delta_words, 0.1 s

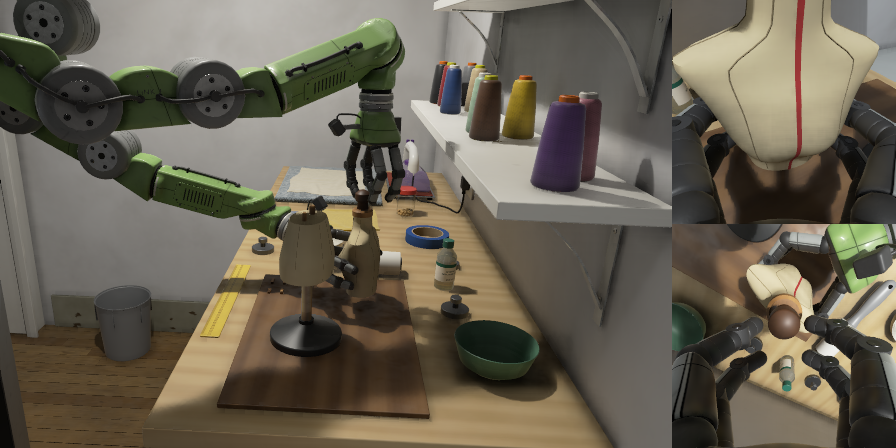R 77 271 961, 2 100 -3, -51 3 86, 36, tips 18 -26 147, 18 26 147, -18 25 146, -18 -25 146. L 63 415 949, 84 28 -46, -48 -1 -88, 85, tips 18 52 147, 18 -49 146, -18 -46 146, -18 46 147. Base. Camera 1410, 1 33 94, 100 -4 0

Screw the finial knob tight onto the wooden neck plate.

R left 7 away 6 ccw 30 open 1t500499500i500501500m500500500r500500500 L up 1 close 15t500461495i499553485m499553483r499450482 B500500500
